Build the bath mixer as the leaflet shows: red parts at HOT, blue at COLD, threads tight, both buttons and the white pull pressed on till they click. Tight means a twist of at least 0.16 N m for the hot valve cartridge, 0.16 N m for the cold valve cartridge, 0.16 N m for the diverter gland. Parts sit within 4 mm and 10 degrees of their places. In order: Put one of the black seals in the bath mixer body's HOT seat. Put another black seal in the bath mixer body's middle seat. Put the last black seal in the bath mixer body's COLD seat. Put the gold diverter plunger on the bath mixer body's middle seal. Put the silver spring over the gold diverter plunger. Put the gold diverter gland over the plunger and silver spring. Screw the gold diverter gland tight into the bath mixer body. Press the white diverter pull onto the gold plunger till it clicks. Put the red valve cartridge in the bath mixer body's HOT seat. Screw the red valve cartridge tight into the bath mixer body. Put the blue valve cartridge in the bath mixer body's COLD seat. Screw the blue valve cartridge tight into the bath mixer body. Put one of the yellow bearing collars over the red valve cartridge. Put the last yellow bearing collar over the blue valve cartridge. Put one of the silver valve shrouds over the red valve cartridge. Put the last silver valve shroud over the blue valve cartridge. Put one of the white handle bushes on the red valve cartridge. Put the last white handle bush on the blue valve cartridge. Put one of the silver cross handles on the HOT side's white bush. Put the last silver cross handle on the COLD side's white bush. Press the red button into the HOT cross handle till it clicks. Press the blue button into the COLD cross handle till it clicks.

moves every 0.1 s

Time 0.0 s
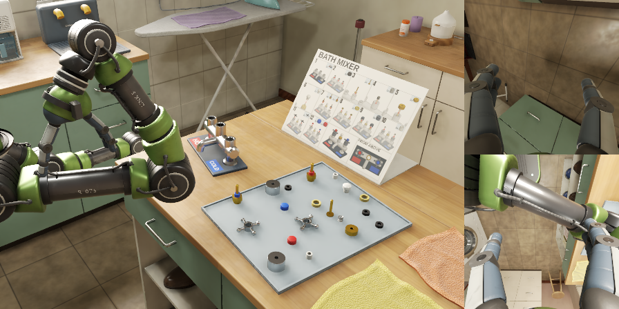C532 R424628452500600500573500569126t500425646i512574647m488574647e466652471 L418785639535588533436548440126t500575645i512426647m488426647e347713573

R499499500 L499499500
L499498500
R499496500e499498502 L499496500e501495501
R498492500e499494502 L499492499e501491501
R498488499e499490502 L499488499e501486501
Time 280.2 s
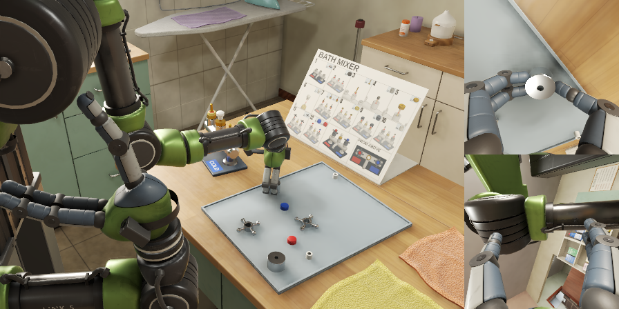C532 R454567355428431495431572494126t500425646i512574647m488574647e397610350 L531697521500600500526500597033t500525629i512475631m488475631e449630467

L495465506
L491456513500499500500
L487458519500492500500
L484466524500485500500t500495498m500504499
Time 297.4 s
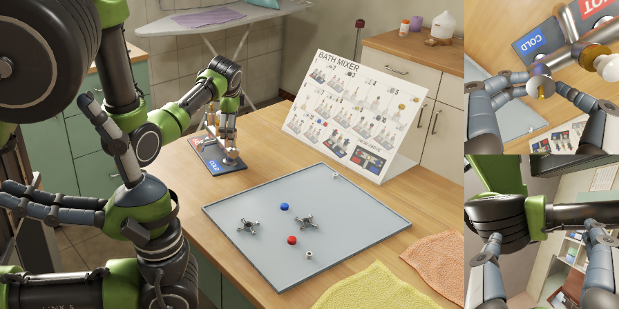C532 R454567355428431495431572494126t500425646i512574647m488574647e397610350 L501676558500600499519501598033t500526629i512475630m488476630e448630471

hold
L500500500
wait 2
Lt500496498i500503499m500503499
Lt500499500i500501500m500501500
Lt500501500i500499500m500499500
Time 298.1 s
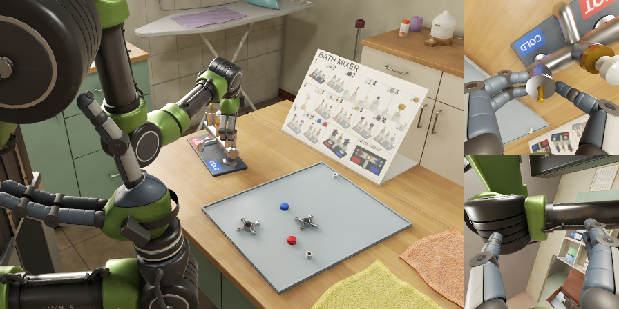C532 R454567355428431495431572494126t500425646i512574647m488574647e397610350 L501677558500600499519501598034t500526630i512475630m488475630e448630471

Lt500502500i500498500m500498500
Lt500503500i500497500m500497500
Lt500504500i500496500m500496500
Lt500504500i500496500m500495500
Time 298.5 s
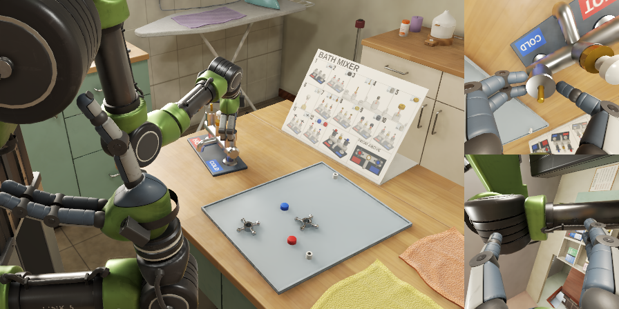C532 R454567355428431495431572494126t500425646i512574647m488574647e397610350 L501677558500600499519501598041t500530630i512471631m488472631e448630471

Lt500503500
Li500498500
hold
L499498499
L499491499
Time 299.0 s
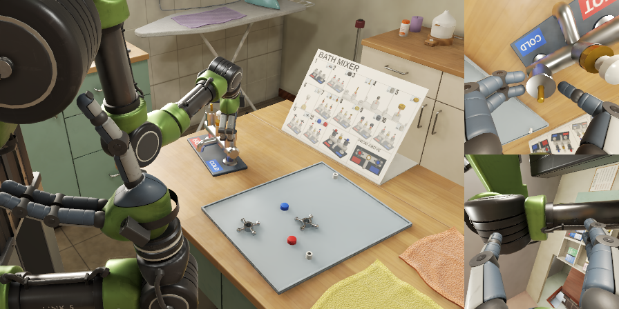C532 R454567355428431495431572494126t500425646i512574647m488574647e397610350 L501677558500600499519501598046t500532630i512469631m488469631e448630471

L500480499
L504465498
L511455497
L528462492500502500500
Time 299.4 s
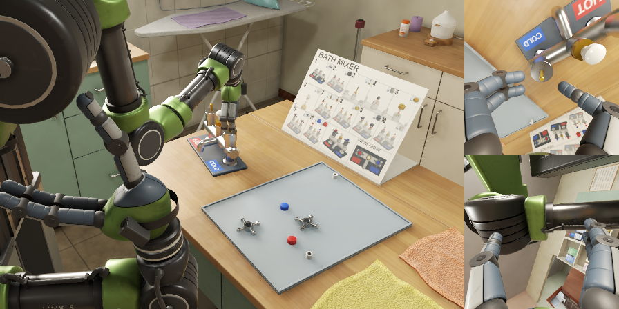C532 R454567355428431495431572494126t500425646i512574647m488574647e397610350 L503665557500600499519501598046t500532630i512469631m488469631e449630473

L545477487500505500500
L558495484500507500500
L564506482500507500500
L565512482500507500500
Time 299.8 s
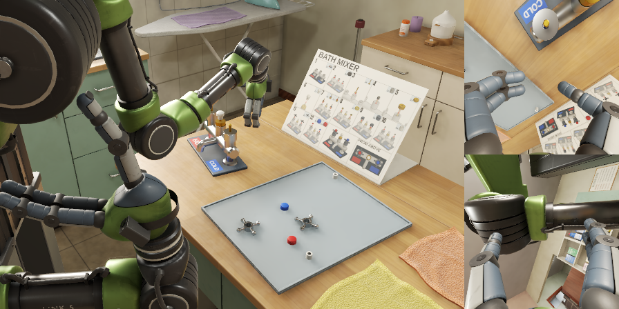C532 R454567355428431495431572494126t500425646i512574647m488574647e397610350 L522663552500600500526501596046t500532630i512469631m488469631e456629477

L565514482500507500500
L565514482500507499500
L565514482500507499500
L565513482500506499500
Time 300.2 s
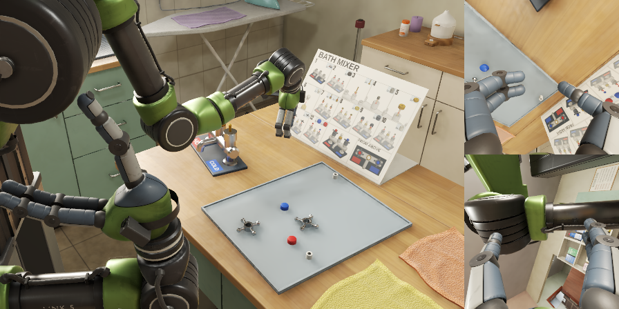C532 R455567355428431495431572494126t500425646i512574647m488574647e397610350 L545668547499600500534501594046t500532630i512469631m488469631e467626482

L565513482500506499500
L565513482500507499500
L563514482501507499500
L558519483501507499500
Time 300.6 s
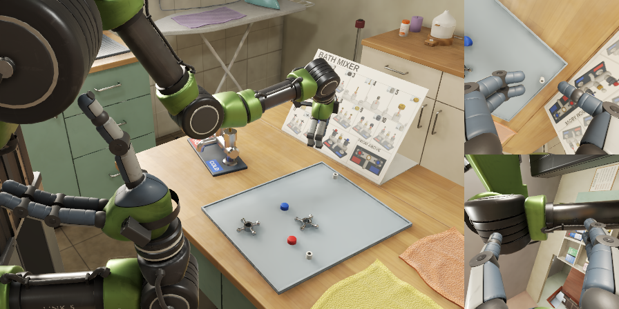C532 R455567355428431495431572494126t500425646i512574647m488574647e397610350 L567674541499600500541501591046t500532630i512469631m488469631e482620485

L550525485501505499500
L533528490500504499500
L517527494
L505520498
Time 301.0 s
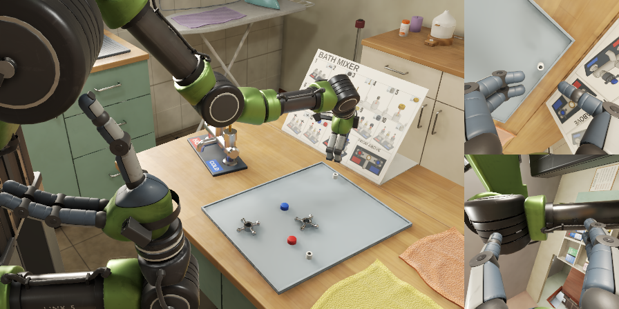C532 R455567355428431495431572494126t500425646i512574647m488574647e397610350 L579683538499600500545500589046t500532630i512469631m488469631e493613487

L500511499
hold
hold
hold
